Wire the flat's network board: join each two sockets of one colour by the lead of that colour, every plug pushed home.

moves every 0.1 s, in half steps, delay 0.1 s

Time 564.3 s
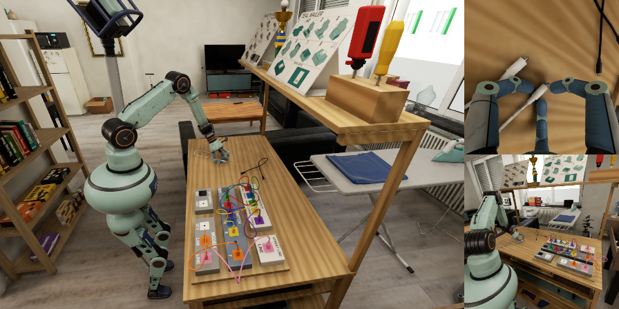C530 R493691555549584476499473404029t500477633i520511632m481512632e436562536

hold
R500504500
R500508500t500505499i496498500m504497500
Rt500505500
Ri496498500
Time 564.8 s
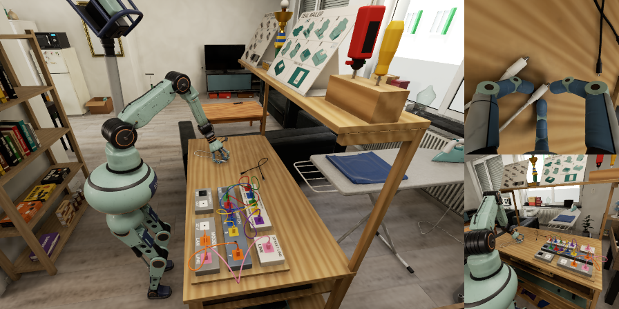C530 R493691555549584477499474404025t500479632i518511632m482510632e436562536

R501506498t500504500i496497500m504498500
Ri496497500m504498500
Rt500504500i496497500m504498500
Rt500504500i496498500m504497500
R500504498498500500500t500504500i496498500
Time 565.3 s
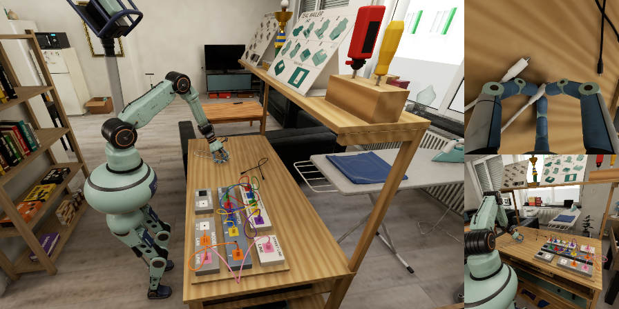C530 R493691555549584477499474404013t500485632i512507633m488508632e436562536

Rt500499500i499499500m500499500
Rt500501498i496498497m503498497
Rt500502497i495497496m504497496
R502498500t500503498m503498497
R500490500i498499499m504497497
